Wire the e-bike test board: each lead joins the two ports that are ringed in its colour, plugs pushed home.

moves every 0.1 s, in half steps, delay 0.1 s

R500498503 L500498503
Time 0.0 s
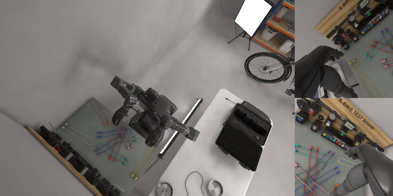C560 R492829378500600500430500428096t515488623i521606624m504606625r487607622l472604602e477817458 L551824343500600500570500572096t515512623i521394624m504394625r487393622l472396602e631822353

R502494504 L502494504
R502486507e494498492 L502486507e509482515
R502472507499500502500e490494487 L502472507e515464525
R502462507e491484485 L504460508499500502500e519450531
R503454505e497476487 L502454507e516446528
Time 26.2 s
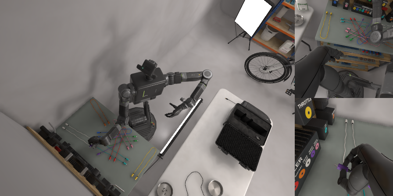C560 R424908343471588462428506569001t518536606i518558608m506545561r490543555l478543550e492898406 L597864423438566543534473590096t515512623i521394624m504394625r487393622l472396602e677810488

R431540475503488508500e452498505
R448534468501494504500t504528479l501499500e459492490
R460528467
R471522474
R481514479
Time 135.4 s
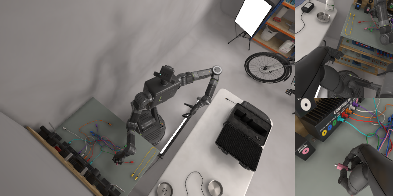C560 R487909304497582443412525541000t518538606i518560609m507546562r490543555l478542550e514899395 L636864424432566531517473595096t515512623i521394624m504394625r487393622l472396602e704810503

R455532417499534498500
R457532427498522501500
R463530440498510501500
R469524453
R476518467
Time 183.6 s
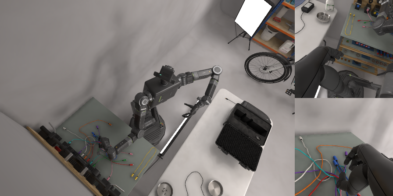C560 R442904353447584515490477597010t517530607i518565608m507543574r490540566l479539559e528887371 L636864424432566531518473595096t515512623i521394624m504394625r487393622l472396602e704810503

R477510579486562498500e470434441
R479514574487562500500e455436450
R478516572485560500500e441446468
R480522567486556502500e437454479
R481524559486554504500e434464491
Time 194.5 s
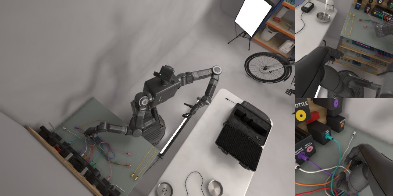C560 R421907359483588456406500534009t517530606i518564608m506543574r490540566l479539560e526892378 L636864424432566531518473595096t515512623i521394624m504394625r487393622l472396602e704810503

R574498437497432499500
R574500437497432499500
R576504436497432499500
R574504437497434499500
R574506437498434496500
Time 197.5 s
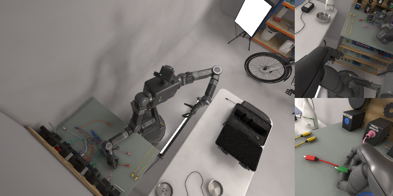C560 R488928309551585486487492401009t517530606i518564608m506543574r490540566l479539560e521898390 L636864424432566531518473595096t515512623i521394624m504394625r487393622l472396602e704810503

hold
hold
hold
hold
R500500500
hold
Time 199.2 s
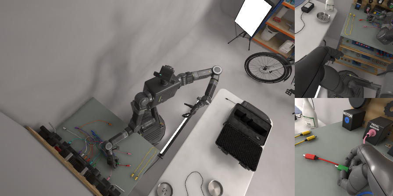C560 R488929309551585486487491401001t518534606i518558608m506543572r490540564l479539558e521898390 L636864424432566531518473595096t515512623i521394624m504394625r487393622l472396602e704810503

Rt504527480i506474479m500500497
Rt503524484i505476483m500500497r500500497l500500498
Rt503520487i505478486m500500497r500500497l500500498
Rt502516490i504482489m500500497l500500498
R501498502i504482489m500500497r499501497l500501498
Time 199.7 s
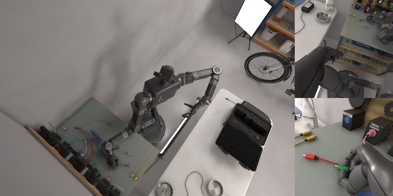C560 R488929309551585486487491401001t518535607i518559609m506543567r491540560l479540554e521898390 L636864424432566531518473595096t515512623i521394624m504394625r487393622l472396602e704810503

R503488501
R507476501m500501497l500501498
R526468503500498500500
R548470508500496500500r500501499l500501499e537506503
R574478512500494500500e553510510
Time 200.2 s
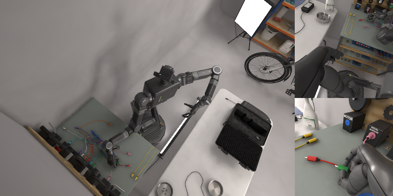C560 R489925310551585486487491401001t518535607i518558609m506544563r490541557l478541551e523899390 L636864424432566531518473595096t515512623i521394624m504394625r487393622l472396602e704810503

R588486514500492500500t502520488i504480487m500501500r500502499e561510518
R596494517500490500500t503523485i505478484e565510525
R594504516500490500500t504525482i506475481e564506528
R584512514500492500500t504528479i506473478
R571516511501492497500
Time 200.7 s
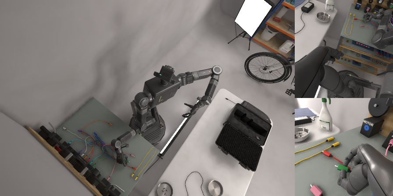C560 R511923314552585490494491401002t518535607i518558609m506545563r490543556l478542551e538901395 L636864424432566531518473595096t515512623i521394624m504394625r487393622l472396602e704810503

R553522510501494497500t504524483i506476482m500500498r500501498l500501499e522508532
R538526506500496500500t503520487i505479486m500501498e504512536
R521524503500498500500t502516490i504483489e490512531
R510520502m500500501e488508521
Re492504511
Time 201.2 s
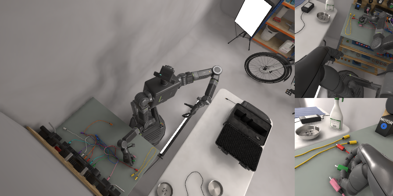C560 R524928316553585492498492400002t518535607i518558609m506546561r490544554l478543550e543903403 L636864424432566531518473595096t515512623i521394624m504394625r487393622l472396602e704810503

R500504500r500500501
Rt502520488i504480487l501499501
Rt503523485i505478484
Rt504525482i506475482
Rt503525483i505476483
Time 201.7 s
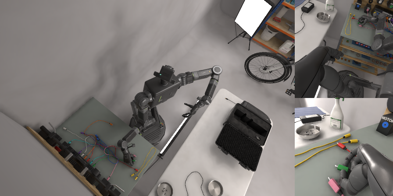C560 R524929316553584492499491400002t518535607i518558608m506546562r490543555l478542551e542903404 L636864425432566531518473595096t515512623i521394624m504394625r487393622l472396602e704810503

Rt501511494i502489494
Rt500499500i501500500
Ri500501500
Rt500498500i500502500
Rt500498500i500502500
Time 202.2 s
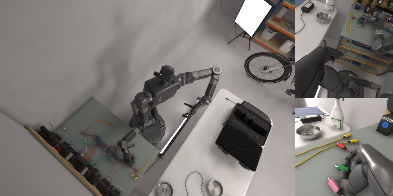C560 R524929316553584492499491400004t518534607i519559609m506546562r490543555l478542551e542903404 L636864425432566531518473595096t515512623i521394624m504394625r487393622l472396602e704810503

Rt500495501i500505500m500500501
Rt499490502i499509499m500499505r500499502l501498502
Rt499489502i499507499m500498507r500498506l501498505
Rt499490501i499503499m500498507r500498504l500499504
Rt498493500m500499507r500498506l500499503
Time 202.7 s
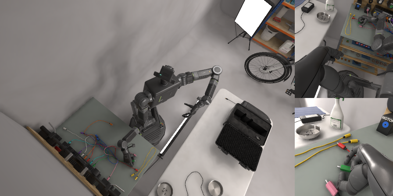C560 R524929316553584492499492400014t518527606i518568608m506544566r490542558l479540553e542903404 L636864424432566531518473595096t515512623i521394624m504394625r487393622l472396602e704810503

R500496500i500499500m500500506r500499505l500500503
R500486500m500500503e488504508
R493472503t498499500m500501503l500500503e473506513
R482464508t500505500m500500501r500500502e468504508
R468456513t501506500r500500501
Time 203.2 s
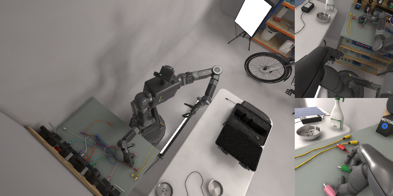C560 R524927316553585492499492400020t516521606i517567608m506543574r490540565l478540558e539904406 L636864424432566531518473595096t515512623i521394624m504394625r487393622l472396602e704810503

R459456517
R467468513
R485486505
R498496501
hold
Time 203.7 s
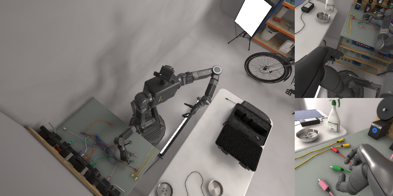C560 R516918319553584492498492400014t517526606i517567608m506543575r490540566l478539559e533904405 L636864424432566531518473595096t515512623i521394624m504394625r487393622l472396602e704810503

hold
Re488502508
R497500499e456506529
R497500499e426508545
Re410502553
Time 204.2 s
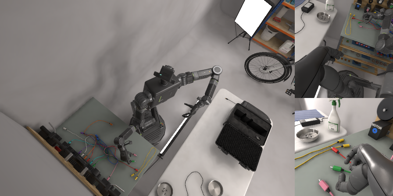C560 R517918319553585492499492400014t517526606i517567608m506543575r490540566l478539559e530905407 L636864424432566531518473595096t515512623i521394624m504394625r487393622l472396602e704810503

Re407494550
Re403486548
Re400478542
Re402470535
Re403460528
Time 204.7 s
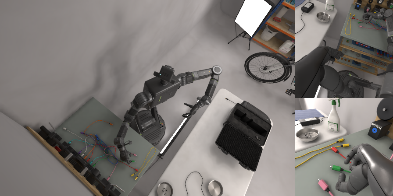C560 R516918319553585492499492400014t517526606i517567608m506543575r490540566l478539559e505903419 L636864424432566531518473595096t515512623i521394624m504394625r487393622l472396602e704810503

Re402452522
Re405446514
Rt500499500i500499500e410440507
R503486505500506500500t500502500i500497500e429446509
R504470514502514499500t500503500e461468516
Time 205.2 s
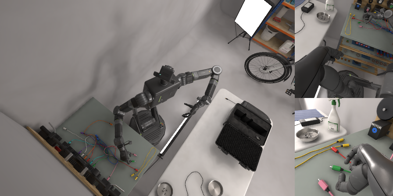C560 R516918319553585492499492400014t517526606i517567608m506543575r490540566l478539559e481890424 L636864425432566531518473595096t515512623i521394624m504394625r487393622l472396602e704810503

R508466527504522500500t500503499i500496499m500500499
R512472541506528499500t500499500i500499500
R515486550506534499500t500501499i500498499
R514500553508534498500t501507497i502493497m500500498r500500498l501500499
R511514548508532498500t500501500i500501500m500500501r499500500l501500501
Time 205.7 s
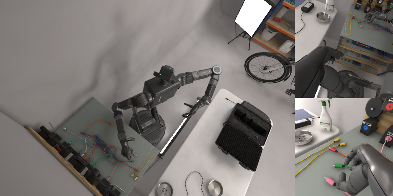C560 R518912327551585485478495402010t517528606i518564607m506543574r490540566l478539559e480889433 L636864425432566531518473595096t515512623i521394624m504394625r487393622l472396602e704810503

R509524538505526497500t500499501r500500501
R508528523504516498500r500500501l500500501
R504524509503508501500
R501516502
hold
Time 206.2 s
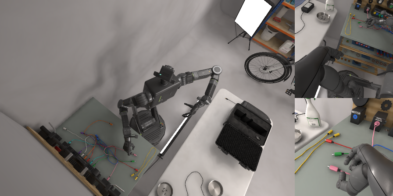C560 R520917336548585479460500408009t517530606i518564607m506543575r490540566l479539560e492895444 L636864425432566531518474595096t515512623i521394624m504394625r487393622l472396602e704810503

R501502497
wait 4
R501500497
hold
hold
R510508489
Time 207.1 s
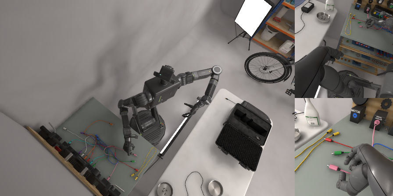C560 R520918335548585479460500409009t517530606i518564607m506543575r490540566l479539560e492895444 L636864425432566531518474595096t515512623i521394624m504394625r487393622l472396602e704810503

R518516478
R525526473
R524532471499500498500
R520536477
R512534488
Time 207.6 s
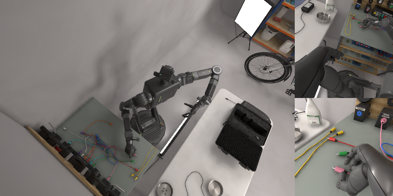C560 R525924330549585478460500408009t517530606i518564607m506543575r490540566l479539560e496898440 L636864425432566531518473595096t515512623i521394624m504394625r487393622l472396602e704810503

R505526496
R501518497
R501510497
hold
hold
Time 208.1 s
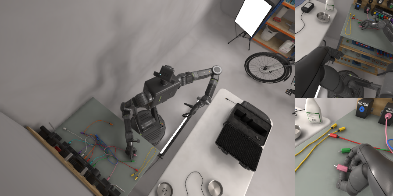C560 R526929329549585478460500408009t517530606i518564607m506543575r490540566l479539560e498899439 L636864425432566531518474595096t515512623i521394624m504394625r487393622l472396602e704810503

hold
Rt500505500i500496500
hold
Ri500496500
Ri500495500
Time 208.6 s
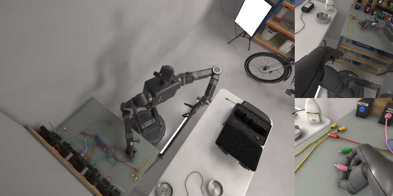C560 R526929329549585478460500408004t517533606i518561607m506543575r490540566l479539560e498899439 L636864425432566531518474595096t515512623i521394624m504394625r487393622l472396602e704810503

Rt500497500i500498500
Rt501509494i502489494m500500498r500500499l500500499
Rt503523486i505479485m500500497r500500497l500500497
Rt505531478i507473478m500500497l501500497
Rm500500497r500500497
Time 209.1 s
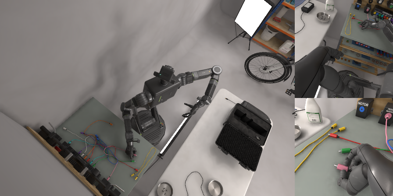C560 R526929329549585478460500408001t517535605i518558607m507543572r490540564l479539558e498899439 L636864425432566531518473595096t515512623i521394624m504394625r487393622l472396602e704810503

Rm500500497r500500497l501501498
Rm500500497l500500498
Rm500500497r500500497l500500498
Rm500500497r500500497l500500498
R500498500
R496482500m500500497r500501497l500501498
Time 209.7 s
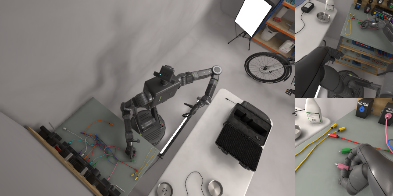C560 R526929329549585478460500408000t518537605i518559607m507543567r490540560l479540554e498899439 L636864425432566531518473595096t515512623i521394624m504394625r487393622l472396602e704810503

R488466503502504499500
R473448508502512499500
R456442514504520498500i507472478m500501498r499501499l500501499
R435440522506530495500e487490515
R418444527508538494500e466478518
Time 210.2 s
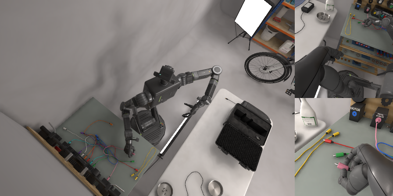C560 R520920331548584476453501412000t518538605i518559607m507544564r490541557l478541552e497898440 L636864425432566531518473595096t515512623i521394624m504394625r487393622l472396602e704810503

R406452531508542494500m500501499r500501499e467476520
R403460528508542494500e482486517
R400468527509544491500e496494511
R397472526509548491500e498498505
R397478526507548492500
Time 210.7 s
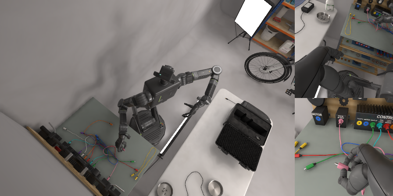C560 R497908338542584465425511435000t518538605i518559607m507545562r490542556l478542551e492894445 L636864425432566531518474595096t515512623i521394624m504394625r487393622l472396602e704810503

R396484524507550490500
R396490522506548489500
R393494521506548489500
R393496521504548489500
R394498519502550490500
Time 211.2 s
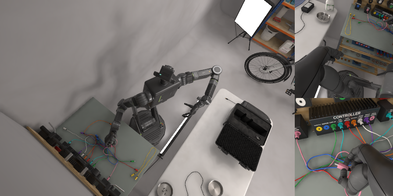C560 R469905344533582454406522472000t518538605i518559607m507545562r490542556l478542551e491894443 L636864425432566531518473595096t515512623i521394624m504394625r487393622l472396602e704810503

R393500517502550490500e485496472
R393502517502550490500e478494468
R396500513499548489500e477492464
R394502510499548489500
R394504505498546490500
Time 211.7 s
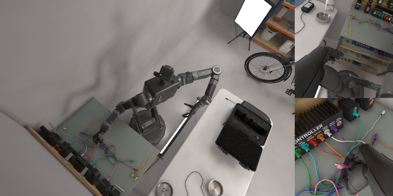C560 R441905348519580443406532514000t518538605i518559607m507545562r490542556l478542551e488894436 L636864425432566531518473595096t515512623i521394624m504394625r487393622l472396602e704810503

R393512503498546492500
R399526496497544493500
R407538490497540493500
R418546481497532495500e477482451
R430546473498524496500e476478454
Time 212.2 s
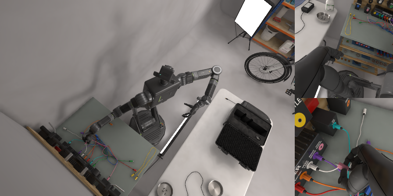C560 R414910348502577437422541547000t518538605i518559607m507545562r490542556l478542551e482891422 L636864424432566531517473595096t515512623i521394624m504394625r487393622l472396602e704810503

R447540467500514500500
R461530463
R472520464
R482512471
R492504484
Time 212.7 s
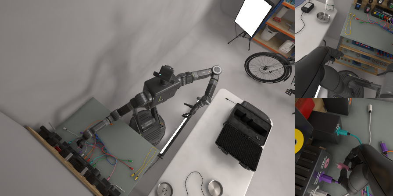C560 R400920340497577436428543555000t518538605i518559607m507545562r490542556l478542551e477885411 L636864424432566531517473595096t515512623i521394624m504394625r487393622l472396602e704810503

hold
hold
hold
hold
hold
hold
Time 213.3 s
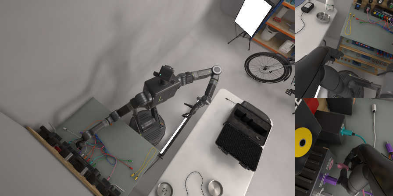C560 R399920338496577436428542555000t518538605i518559607m507545562r490542556l478542551e476884409 L636864424432566531517473595096t515512623i521394624m504394625r487393622l472396602e704810503

R504496500
hold
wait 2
R505498496501498497500
R506500493503494496500
R502498490503494496500
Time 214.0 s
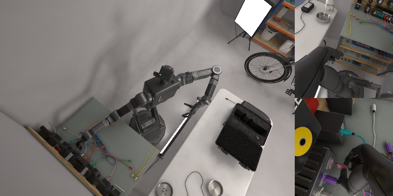C560 R399920338497577437428542555000t518538605i518559607m507545562r490542556l478542551e476884409 L636864424432566531517473595096t515512623i521394624m504394625r487393622l472396602e704810503

R498498492
R497496493
R497498495
R498496492
R498496492
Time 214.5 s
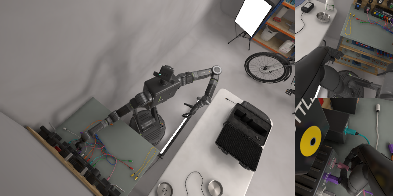C560 R398921337500578437428543554000t518538605i518559607m507545562r490542556l478542551e475882407 L636864424432566531518473595096t515512623i521394624m504394625r487393622l472396602e704810503

R498496492
R497494493
hold
hold
hold
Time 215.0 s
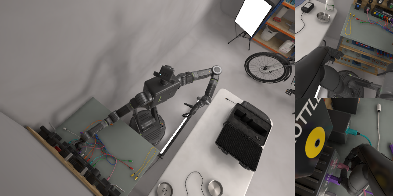C560 R398921336500578438428543554000t517538605i518559607m507545562r490542556l478542551e474881406 L636864425432566531518473595096t515512623i521394624m504394625r487393622l472396602e704810503

R497492495495508504500
R497488493494514505500
R493486490494514505500
R491484486497512504500
R490482483498510501500
